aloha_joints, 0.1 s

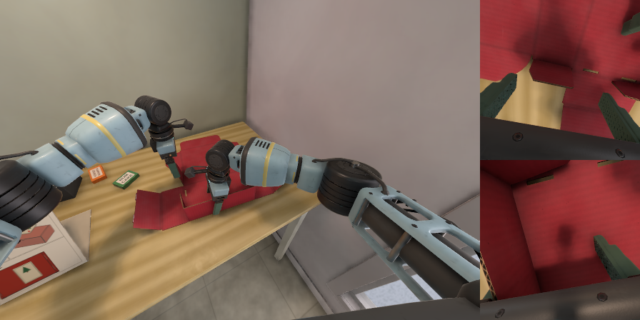R joints 100 5 -86 70 83 -76 -42, 528 57 16, -6 23 -97, 96 26 0, 86. L joints 108 23 -77 61 79 -94 -37, 639 188 108, 1 -1 -100, -96 -26 0, 108. Torso joints 406. Base. Camera 193 -9 517, 73 -7 -68, -10 -100 0
[1.886, 0.396, -1.349, 1.071, 1.377, -1.638, -0.651, 0.98, 1.748, 0.094, -1.504, 1.217, 1.447, -1.331, -0.738, 0.78, 0.406, 0.000, 0.000, 0.000]

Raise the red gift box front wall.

[1.887, 0.387, -1.349, 1.049, 1.377, -1.636, -0.663, 0.98, 1.729, 0.080, -1.509, 1.173, 1.451, -1.320, -0.770, 0.77, 0.406, 0.000, 0.000, 0.000]
